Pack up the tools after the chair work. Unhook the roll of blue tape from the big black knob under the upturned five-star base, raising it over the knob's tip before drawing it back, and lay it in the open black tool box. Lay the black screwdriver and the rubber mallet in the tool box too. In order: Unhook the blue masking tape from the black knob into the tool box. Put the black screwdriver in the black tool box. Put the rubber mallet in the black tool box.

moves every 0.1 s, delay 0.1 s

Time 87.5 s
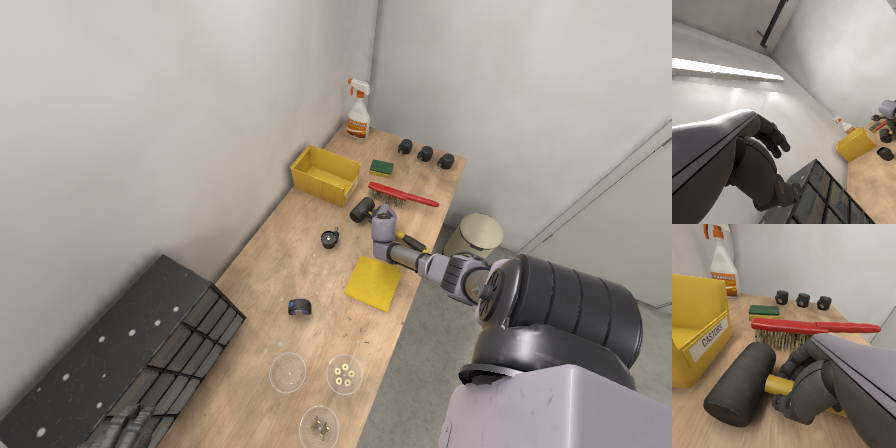C556 R538724406466588533568498574011t514534623i522563625m505557624r488541557l473538553e573644310 L427635246497564577486576436043t515482624i523424625m505424625r489460566l473462559e485652152 E437557

hold
hold
R500495501r500501499l500501499
R500490500
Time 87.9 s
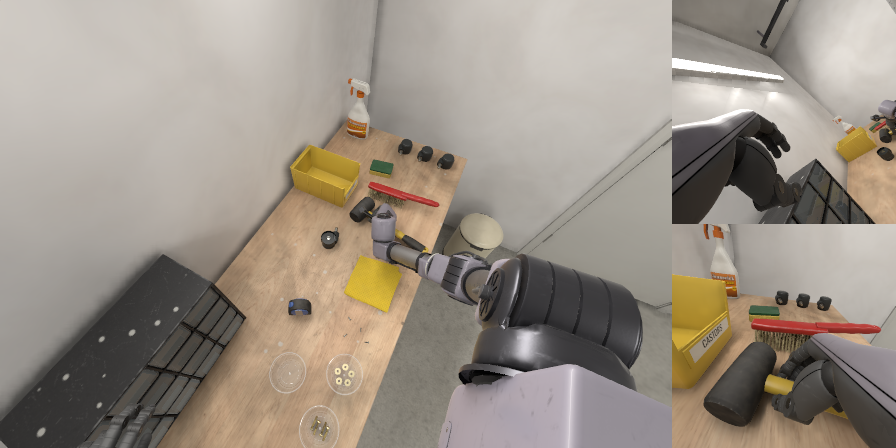C556 R538724406467588533568498574011t515534624i522563625m505557624r488542556l472539551e573644310 L427635246497564577486576436043t515482624i523424625m505424625r489460566l473462559e485652152 E437557

R501481501
R501471501t504522492i499485495
R501461501t505526490i499483494m500491496
R500456500t505528488i498481493m500489495
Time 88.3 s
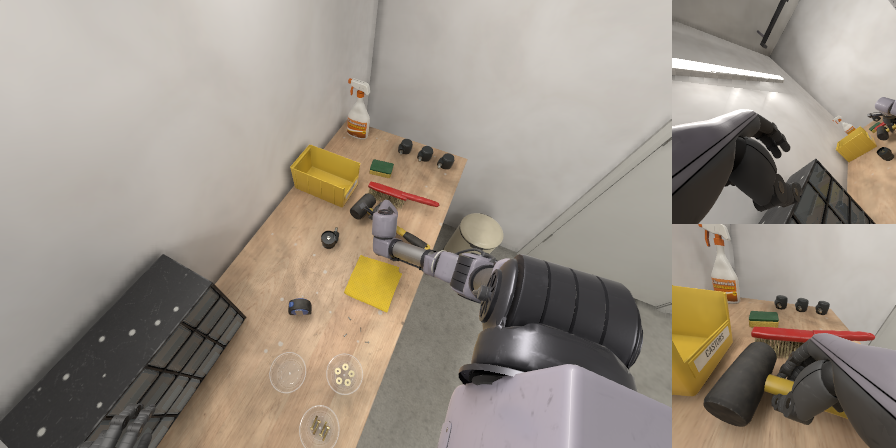C556 R538717406466588533568498574011t515534624i522563625m505557624r488543556l472540551e579641311 L427635246497564577486576436043t515482624i523424625m505424625r489460566l473462559e485652152 E437557

R496453499499499500500t505529487i498480492m500489494
R490454496498498501500t505530487i498479492m500488494
R477458488495494502500
R464461480492491502500
